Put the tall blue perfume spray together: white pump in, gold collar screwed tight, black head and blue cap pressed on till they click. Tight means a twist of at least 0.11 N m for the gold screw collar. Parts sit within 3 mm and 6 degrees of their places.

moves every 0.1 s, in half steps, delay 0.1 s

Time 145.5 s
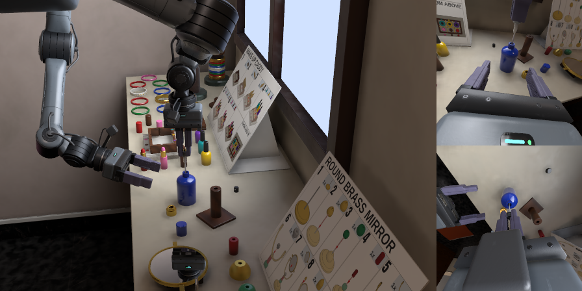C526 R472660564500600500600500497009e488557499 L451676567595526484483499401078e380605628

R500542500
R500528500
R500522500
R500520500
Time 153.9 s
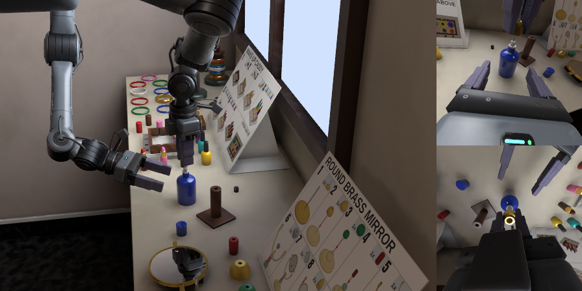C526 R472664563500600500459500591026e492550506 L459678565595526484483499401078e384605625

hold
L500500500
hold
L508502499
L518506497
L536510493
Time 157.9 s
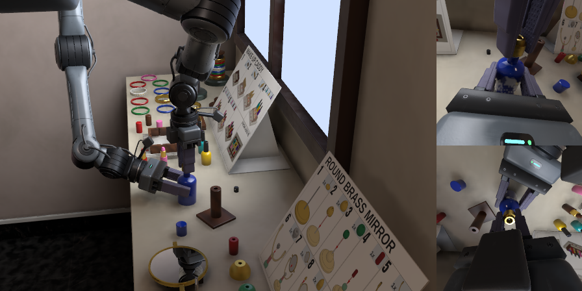C526 R472670563500600500459500591026e490554507 L475683563595525484483500401050e394605615

R500504500
hold
R500502500
R502502501
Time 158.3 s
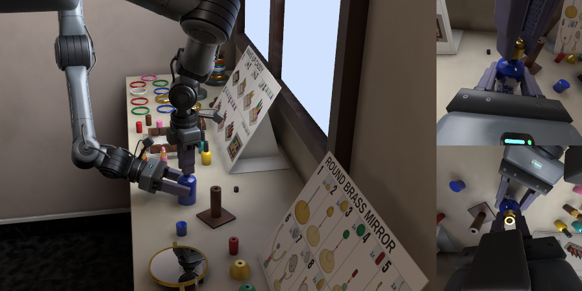C526 R472670563500600500459500591026e490554507 L475683563595525484483500401050e394605615

R500504500
R500504500
hold
R500502500
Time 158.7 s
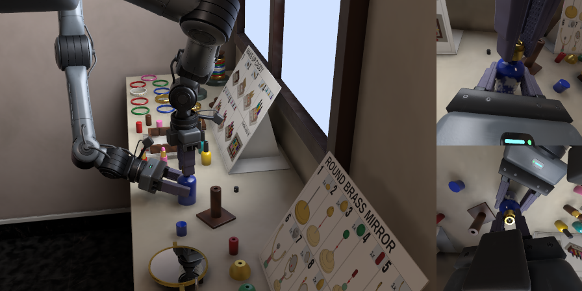C526 R472671563500600500459500591026e490555507 L475683563595525484483500401050e394605615

R500504500
hold
R500502500
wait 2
R500502500500522500500
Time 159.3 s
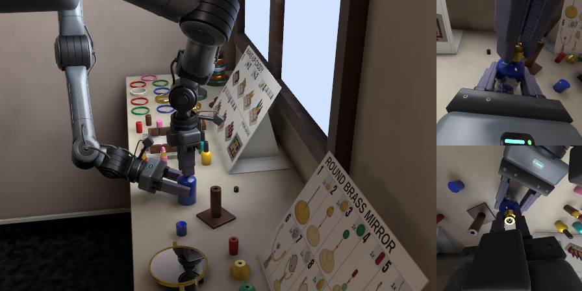C526 R472672563500600500459500591026e490555507 L475683563595525484483500401050e394605615

R501502498500548500500
R500502500500572500500
R500502500500590500500
R500502500500598500500e483530476
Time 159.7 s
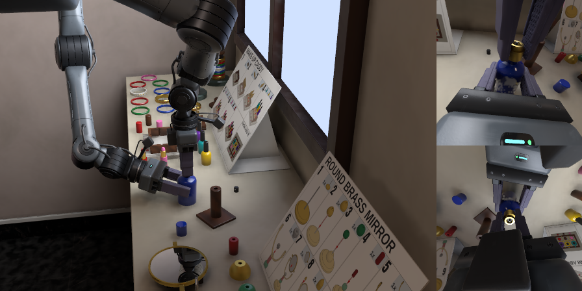C526 R472672563500600500490500600026e488559505 L475683563595525484483500401050e394605615

R500502500500598500500
R500502500503600500500
R500502500501600498500
R500502497501598498500e479528478
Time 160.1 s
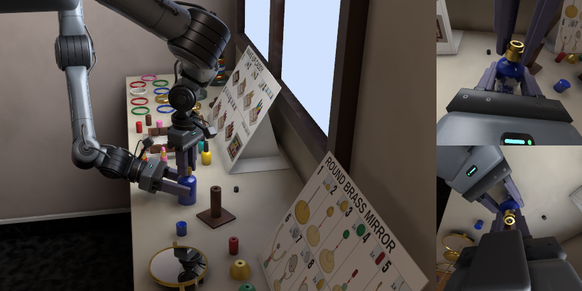C526 R472672563500600500561500579026e484566499 L475683563595525484483501401050e394605614

R500502500501598498500
R500502500501598498500
R498504499501600498500
R498504499501600498500e476526486
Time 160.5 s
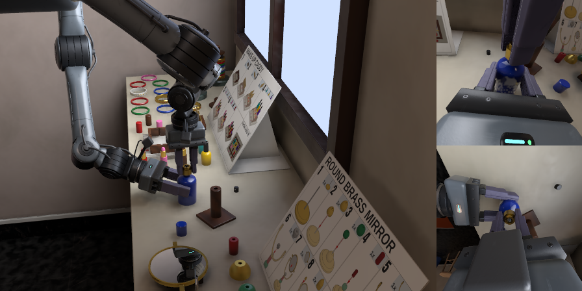C526 R472672563500600500599500516026e479572496 L475682563596525484483501401050e394605614

R498502499500598500500
R498502499500598500500
R498504499500598500500
R498504499500600500500
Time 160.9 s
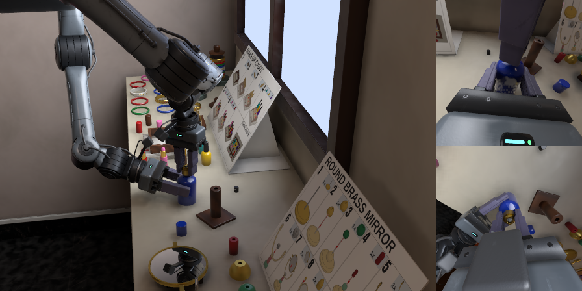C526 R472672563500600500583500444026e473578493 L475683563596525484483500401050e394605614

R498502499500600500500e475524496
R497502500500598500500
R497502500500594500500
R497502500500576500500
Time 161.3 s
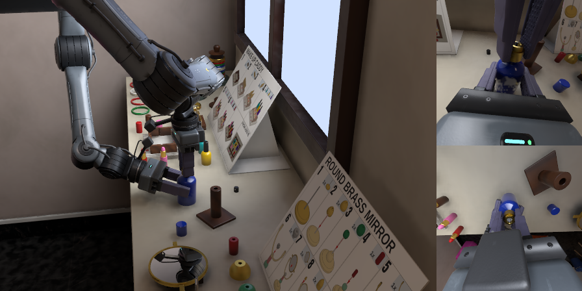C526 R472672563500600500530500405026e467583492 L475683562595525484483501401050e394605615

R497502500500556500500
R499502502500548500500
R498500503503546500500e449536500
R498500506503546500500e400564510
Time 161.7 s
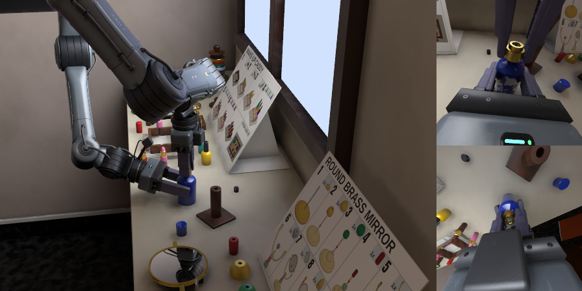C526 R472672563500600499473499404026e463587492 L475683563595525484483501401050e394605615

R495502503503546500500e379570526
R496504502503542500510e392554529
R500504500503532500500e426532523 L502500497499500502500
R500502500501520498500
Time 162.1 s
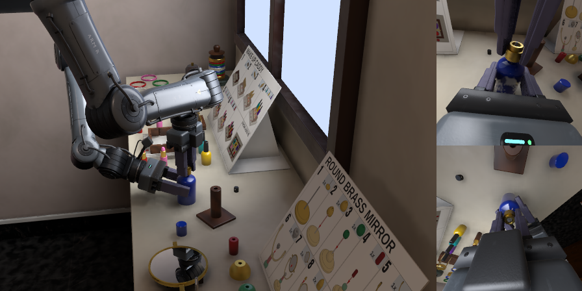C526 R472672563500600500442500419026e441600497 L475683563596525484484501401050e394605614

hold
R500502500
hold
hold
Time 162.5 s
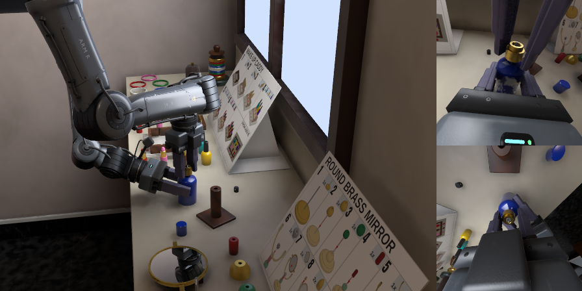C526 R472673563501600500435500424036e436602498 L476683563595526484484500401050e394605615

hold
hold
hold
R502498501499482502500e451516530
R500498500499464502500e443518533
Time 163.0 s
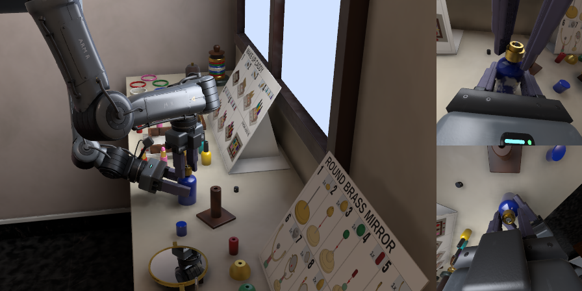C526 R473672563501600500436501423036e436602498 L476683563595525484484500401050e394605615

R493502499499448502500e470508515
R502498497500422500500e492502501
R503498500500402500500e497502500
R500500500500394500500e497502500
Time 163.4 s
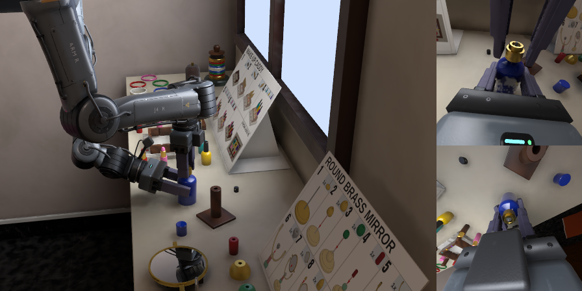C526 R472672563500600500481500402036e429604502 L476683563595525484484500401050e394605614

R499500502500392500500e497502500
R500500500500392500500e497500500
R500500500500392500500e497502500
R500500500500392500500e497502500
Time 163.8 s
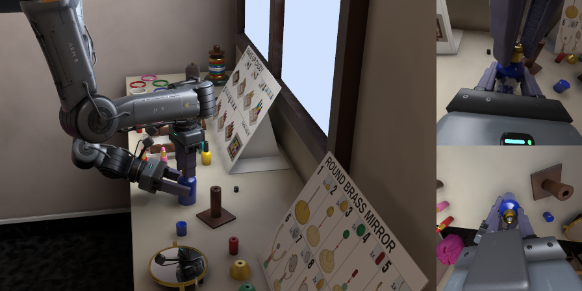C526 R472672563500600500559500419036e428604502 L475683563595526484484500401050e394605614

R500500500500392500500e497500500
R500500500500392500500e497500500
R500500500500392500500e497502500
R500500500500392500500e497502500
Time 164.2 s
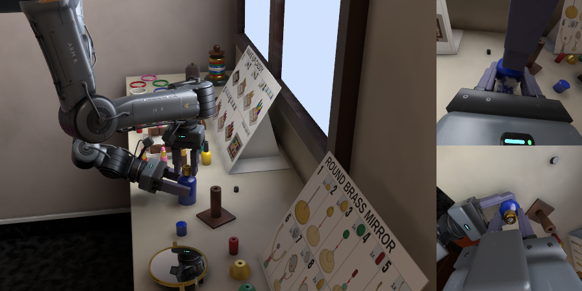C526 R472672563500600500599500488036e428604503 L475683563595525484484500401050e394605614

R500500500500392500500e497500500
R500500500500392500500e497500500
R500500500500392500500e497502500
R500500500500394500500e499502502
